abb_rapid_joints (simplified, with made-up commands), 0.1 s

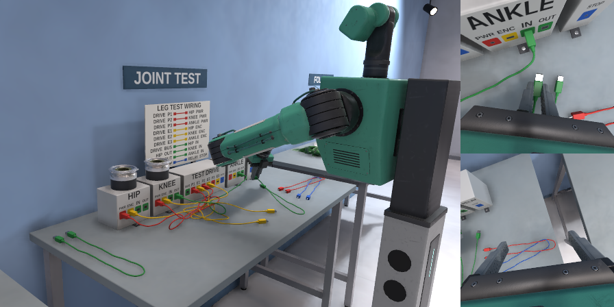R joints 113 83 -107 110 -96 75 -152, 554 -500 293, 38 0 -93, 0 -100 0, 110. L joints 66 3 -85 82 46 -79 60, 610 -131 66, 35 -11 -93, -33 -94 -1, 14. Torso joints 693. Camera -418 1121 537, 67 -71 -22, -72 -70 4
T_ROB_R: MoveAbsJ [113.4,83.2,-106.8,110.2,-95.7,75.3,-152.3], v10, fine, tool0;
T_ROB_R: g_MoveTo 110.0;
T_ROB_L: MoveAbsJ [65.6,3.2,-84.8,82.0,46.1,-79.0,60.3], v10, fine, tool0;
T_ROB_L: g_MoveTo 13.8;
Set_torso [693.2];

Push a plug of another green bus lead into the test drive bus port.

T_ROB_R: MoveAbsJ [113.5,83.1,-106.6,110.2,-95.7,75.5,-152.2], v10, fine, tool0;
T_ROB_L: MoveAbsJ [66.5,9.9,-83.1,90.1,47.5,-83.0,63.9], v400, fine, tool0;
T_ROB_L: g_MoveTo 0.0;
Set_torso [691.4];
